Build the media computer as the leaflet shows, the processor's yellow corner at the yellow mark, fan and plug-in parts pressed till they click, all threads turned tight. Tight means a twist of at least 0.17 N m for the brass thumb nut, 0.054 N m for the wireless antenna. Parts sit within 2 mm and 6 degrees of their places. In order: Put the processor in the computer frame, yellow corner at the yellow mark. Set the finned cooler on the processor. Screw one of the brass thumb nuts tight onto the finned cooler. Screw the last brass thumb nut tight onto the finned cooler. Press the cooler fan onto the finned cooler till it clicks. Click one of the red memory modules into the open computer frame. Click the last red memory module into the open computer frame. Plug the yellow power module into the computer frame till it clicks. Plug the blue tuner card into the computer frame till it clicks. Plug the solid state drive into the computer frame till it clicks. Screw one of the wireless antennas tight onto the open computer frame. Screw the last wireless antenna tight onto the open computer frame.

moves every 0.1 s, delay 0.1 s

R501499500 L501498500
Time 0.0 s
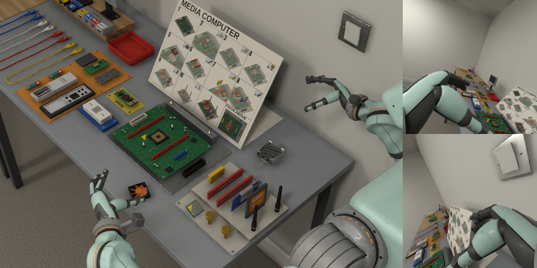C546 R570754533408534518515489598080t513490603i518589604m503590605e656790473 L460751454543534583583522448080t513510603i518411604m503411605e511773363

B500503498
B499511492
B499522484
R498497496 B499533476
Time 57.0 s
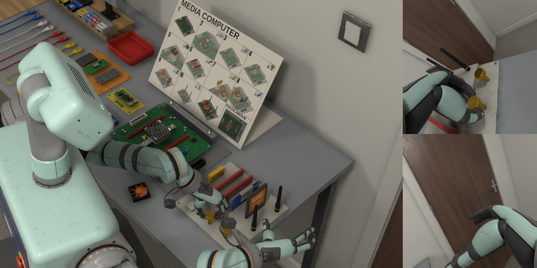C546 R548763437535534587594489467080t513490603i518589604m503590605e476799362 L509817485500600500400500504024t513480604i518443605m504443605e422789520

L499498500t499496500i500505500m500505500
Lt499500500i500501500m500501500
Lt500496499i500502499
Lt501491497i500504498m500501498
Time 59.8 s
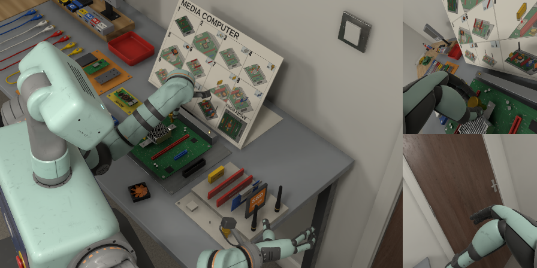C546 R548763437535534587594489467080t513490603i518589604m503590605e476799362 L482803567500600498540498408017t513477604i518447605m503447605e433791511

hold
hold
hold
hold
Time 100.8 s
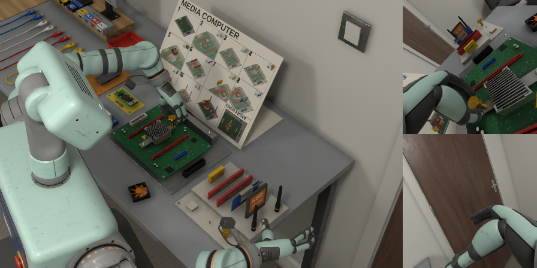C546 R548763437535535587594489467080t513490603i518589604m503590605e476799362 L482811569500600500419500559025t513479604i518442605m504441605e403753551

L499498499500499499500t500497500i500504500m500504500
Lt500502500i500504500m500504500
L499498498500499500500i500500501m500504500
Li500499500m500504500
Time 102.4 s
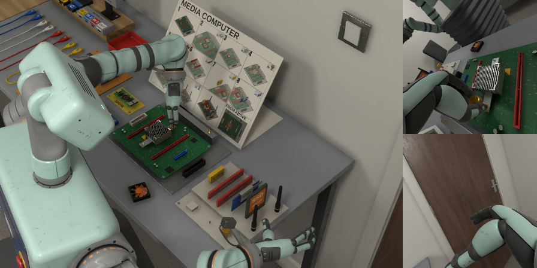C546 R548763437535534587594489467080t513490603i518589604m503590605e476799362 L482811569501600500493500600014t520475604i516446605m504450604e427753550

Lt490479491
hold
Lt494489497i501510497m501502499
L499498499t501500500i500501500m501500500
Lt500501500i500499500m500499500
Lt500501500i499499500m500498500
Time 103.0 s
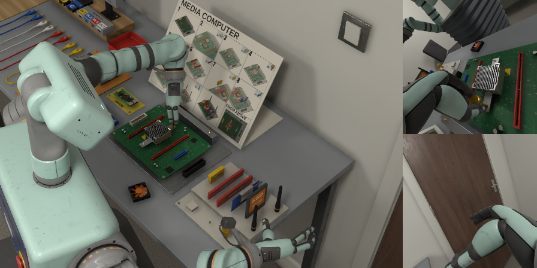C546 R548763437535534587594489467080t513490603i518589604m503590605e477799362 L482811569501600500492500600016t521476604i516445606m504450604e427753550

Lt499502500i500498500m500498500
L499499499500499500500t499503500i500498500m500497500
Lt496507500i501493499m500490500
L499498498t495506501i501495500m500489501
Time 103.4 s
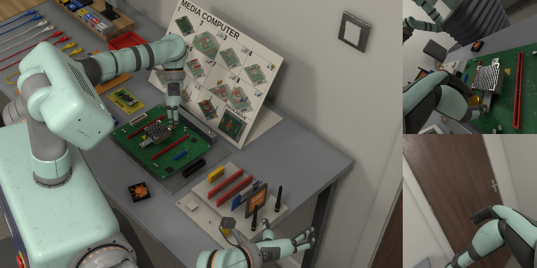C546 R548763437535534587594489467080t513490603i518589604m503590605e476799362 L482811569501600500492500600021t520478604i516442606m503446604e426753550

L499498498500489500500t495504501m500493501
L500498499500470500500t496501500i501499500
L499498500500457500500t497500500
L498498499500454500500
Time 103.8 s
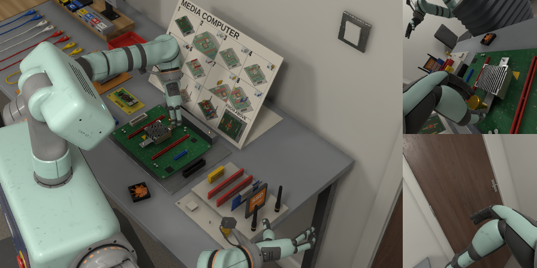C546 R548763437535534587594489467080t513490603i518589604m503590605e477799362 L482811569500600500463500593033t514483604i517438605m503437605e420754551

L499498499500465499500t499495500i500505500m500505500
L500498499500483499500
L501498499500494499500t500495500i500505500m500505500
Lt500496500i500505500m500505500
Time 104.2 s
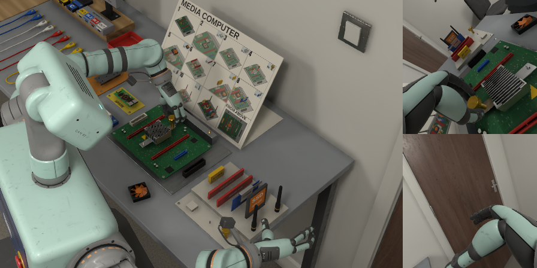C546 R548762437535534587594489467080t513490603i518589604m503590605e477799362 L482811569500600500429500570025t513479604i517442605m503442605e406754551

L500498499500499500500t500496500i500505500m500505500
L499498499500499500500t500501500i500505500m500505500
L499499499500499500500i501500500m500505500
L499499499500499500500m500505500
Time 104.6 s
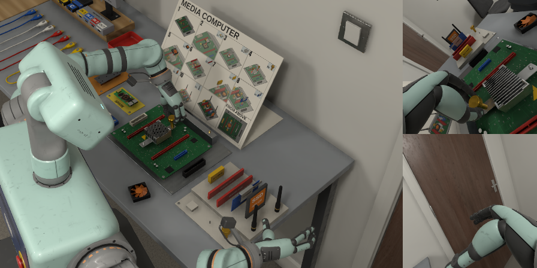C546 R548763437535534587594489467080t513490603i518589604m503590605e477799362 L482811569501600500427500568020t513479605i518445606m503447605e405754551

L499498499500499500500t500498500i500503500m500501500
L499498499500499500500t500489497i499509498m500503498
L499499499500507500500t501480494i499514496m501506497
L499499499500521500500t502481494i499514495
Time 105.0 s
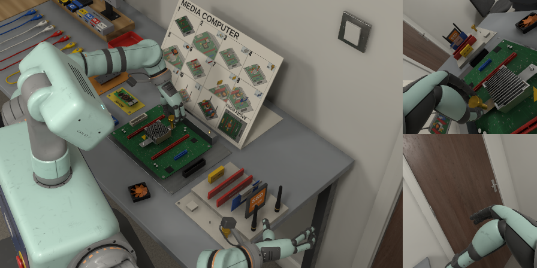C546 R548763437535535587594489467080t513490603i518589604m503590605e477799362 L482811569500600500426500567018t513478605i518446606m503449606e405754551

L500498499501530500500t502481494i499515495m500507497
L501498499501533500500t501481494i499516494m500507497
L500498498500534500500t498478492i499518493m500507497
L499498498500534501500t496476490i500520492
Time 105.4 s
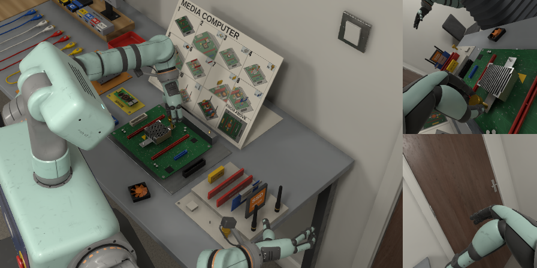C546 R548763437535535587594489467080t513490603i518589604m503590605e477799362 L482811569501600500464501593014t518476604i517446606m503452604e416754551

L499498499501526501500t494475490
L499498499501512500500
Lt492477490
hold
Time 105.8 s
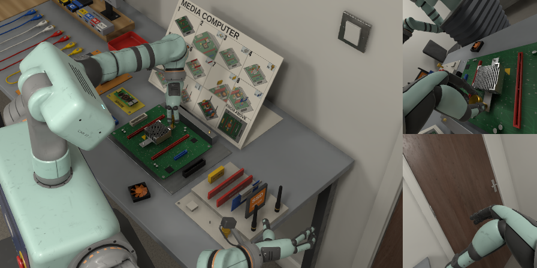C546 R548763437535534587594489467080t513490603i518589604m503590605e476799362 L482811569501600500493500600012t520474604i521447606m502452604e427753550

hold
Lt491477490
L500498498
L500498497
Lt489477490m502506497
hold
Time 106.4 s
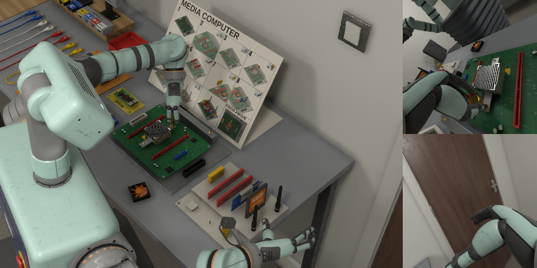C546 R548763437535535587594489467080t513490603i518589604m503590605e476799362 L482811569501600500492500600012t520474604i521447606m502452604e427753550

hold
hold
L500497498t495482494i496514494m500504498
L500496498t497493498i498505498m500501499
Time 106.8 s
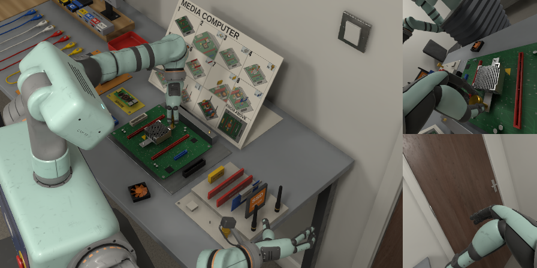C546 R548763437535535587594489467080t513490603i518589604m503590605e476799362 L482811569501600500492500600013t519475604i521448606m504452604e427753550

Lt500501500i501500500m500499500
Lt500501500i501499500m500499500
Lt500501500i501498500m500498500
Lt499501500i500498500m500498500
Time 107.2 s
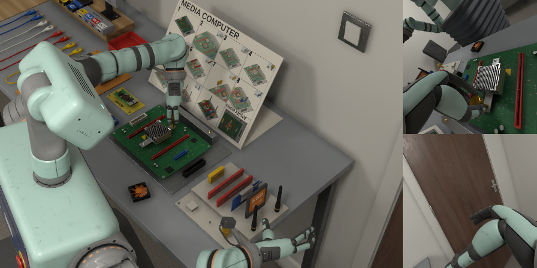C546 R548763437535534587594489467080t513490603i518589604m503590605e476799362 L482811569501600500493500600017t520478604i521446606m503450605e427753550

L499498498t498505500i500494500m500493500
Lt495508500i498493500m500490501
Lt494507500i497495500
Lt496502500m500495500
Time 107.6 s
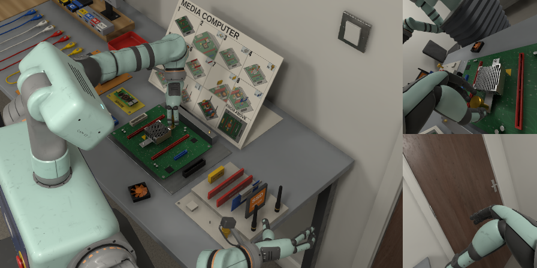C546 R548763437535534587594489467080t513490603i518589604m503590605e476799362 L482811569501600500493500600030t517483604i520439606m503442605e426753550

Lt498499500
Lt499498500
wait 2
Lt499500500
hold
L500496499
L500488498
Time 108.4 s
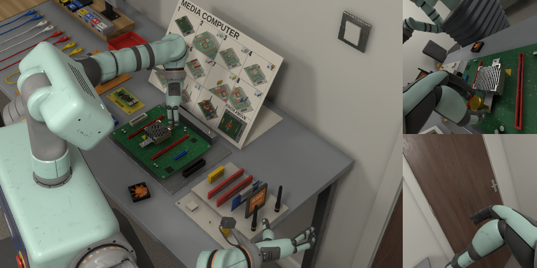C546 R548763437535534587594489467080t513490603i518589604m503590605e477799362 L482811569501600500493500600032t513483604i518439606m503439605e426753550

L501479495500498500500
L505477485500493500500
L509480474500488500500m500499500
L511486468500484500500e480497503
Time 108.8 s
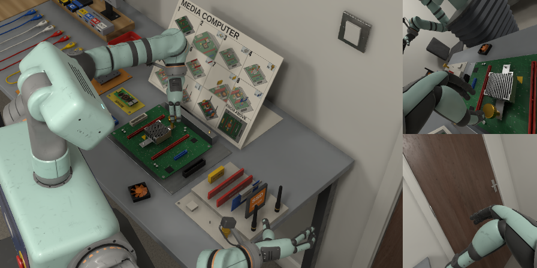C546 R548763437535534587594489467080t513490603i518589604m503590605e476799362 L484803564500600501486500599032t513483604i518439606m503439605e423751552

L513492464499482500500
L514496463499481500500
L514497463499481499500
L514498463499481499500
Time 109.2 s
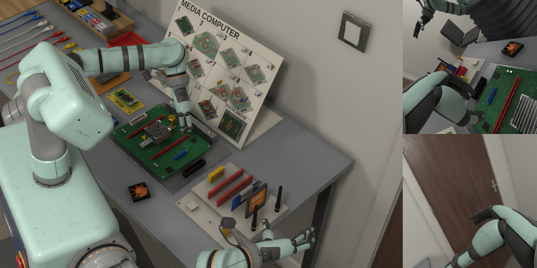C546 R548763437535534587594489467080t513490603i518589604m503590605e477799362 L489800551500600501463499593032t513483604i518439606m503438605e414750553

L514499463500481499500
L514500463500481499500
L515500463499481500500t500501500i499499499
L515500463499481500500
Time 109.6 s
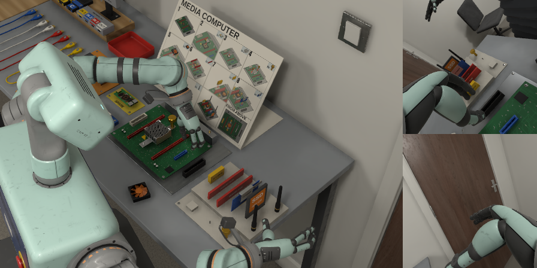C546 R548763437535534587594489467080t513490603i518589604m503590605e477799362 L495800535500600501438499579032t513483604i518439606m503438605e410753552

L514500463500481499500
L514500463500481499500i500499500
L514499463500482499500m500499500
L514499463499482500500e516518490
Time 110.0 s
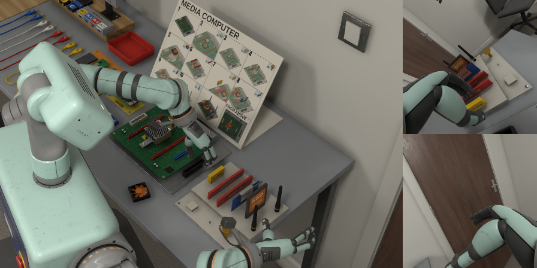C546 R548763437535534587594489467080t513490603i518589604m503590605e477799362 L502801517500600501416500555034t513484604i518437605m503438605e413756550

L514499463499481500500
L514499463500481499500
L514499464500481499500t500501500
L513500463500481500500
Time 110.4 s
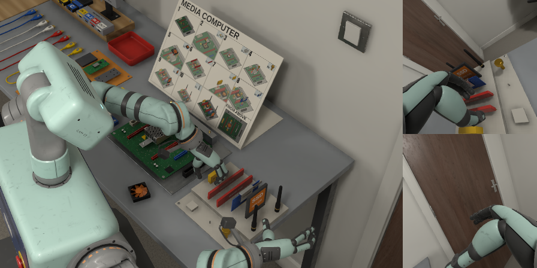C546 R548763437535534587594489467080t513490603i518589604m503590605e476799362 L508802501500600500404500529034t513484604i518437605m503437605e421764545

L513500463500481500500
L514501464500481499500
L514504464500481499500i500499500
L513508465500482500500
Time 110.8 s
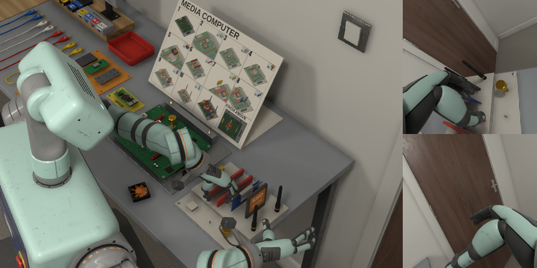C546 R548763437535534587594489467080t513490603i518589604m503590605e476799362 L515803486500600500400500501035t512485604i518437605m503437605e434774534

L512512468500484500500
L508516477500488499500
L503517487500494499500
L500510495500498500500
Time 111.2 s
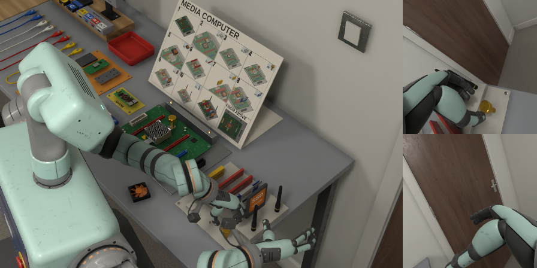C546 R549763437535534587594489467080t513490603i518589604m503590605e476799362 L519809473500600501402501480035t513485604i518436605m503437605e443783519

hold
hold
hold
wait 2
L499499501
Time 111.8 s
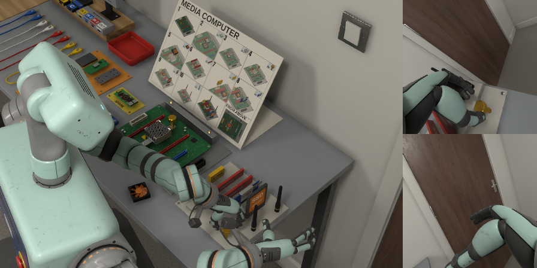C546 R548763437535534587594489467080t513490603i518589604m503590605e476799362 L519811473500600501402500479035t512485604i518436605m503437605e443784517

hold
L499499501
hold
hold
L499504500499499500500
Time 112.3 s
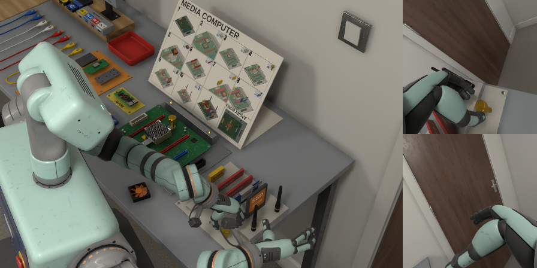C546 R548763437535534587594489467080t513490603i518589604m503590605e476799362 L519811473500600501402500479035t512485604i518436605m503437605e442784517

L498509500
L498510500
L499509500t500497500i500502500m501502500
L499506500t500495500i500504500m501505500
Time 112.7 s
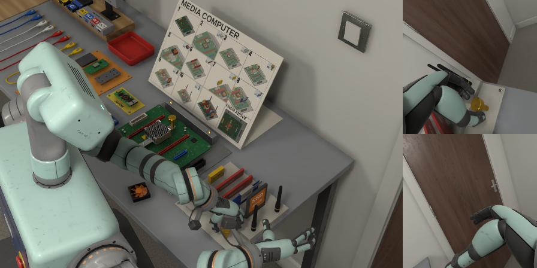C546 R548763437535534587594489467080t513490603i518589604m503590605e476799362 L519814473500600500402500478035t513485604i518436605m503437605e441784517

hold
Lt500496500i500504500m500505500
Lt500496500i500504500m500504500
Lt500496500i500504500m500504500
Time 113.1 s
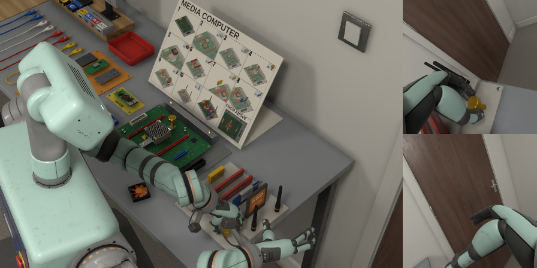C546 R548763437535534587594489467080t513490603i518589604m503590605e476799362 L519817473500600500402500478026t513480604i518440605m504442605e441785517

Lt500496500i500504500m500505500
Lt500496500i500504500m500505500
Lt500501500i500504500m500499500
Lt500498499i500501500m500501499
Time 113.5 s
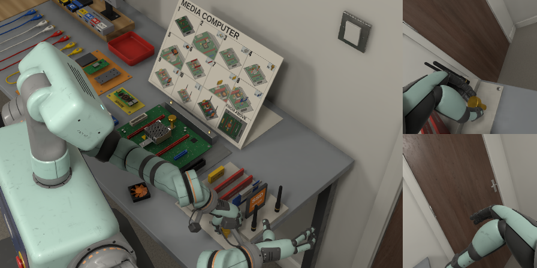C546 R548763437535534587594489467080t513490603i518589604m503590605e476799362 L519816473500600500402500478019t513477605i518445605m504446606e441785517

Lt500493498i500502499m500502499
Lt501491498i500502499m500503499
Li500503499
L500497500i500504499m500504499
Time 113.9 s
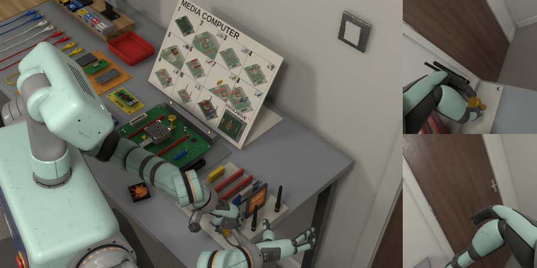C546 R548763437535534587594489467080t513490603i518589604m503590605e476799362 L519817473500600500402500478018t513476604i518445605m504446605e441785517

L500489500
L498481501
L494480506500497500500
L489482513500492500500
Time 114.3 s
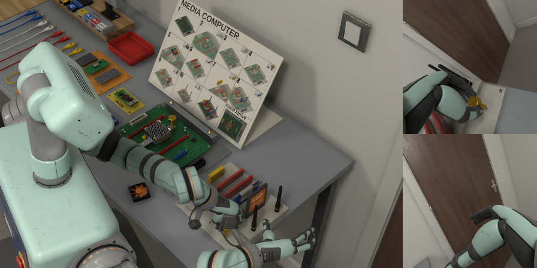C546 R548763437535534587594489467080t513490603i518589604m503590605e476799362 L519813474500600500402500478017t513476604i518445605m504446605e441784517

L482486521500487500500t500492498i499505499e485505504
L477490528500484500500t500491497
L475493532500483500500t500490497i499506498m500504498
L474495533500482500500
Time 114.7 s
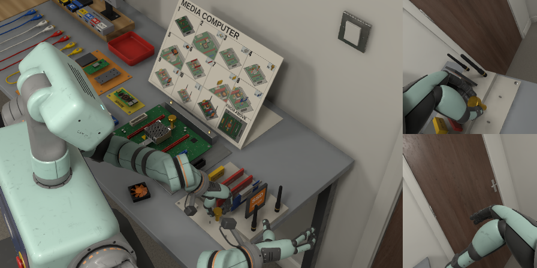C546 R548763437535534587594489467080t513490603i518589604m503590605e476799362 L512807483500600499408500461017t513476604i518446605m503446605e435786519

L474497532501481500500
L474497532501481500500e475507497
L475497532501482501500e476505498
L474497533501482501500e477505495
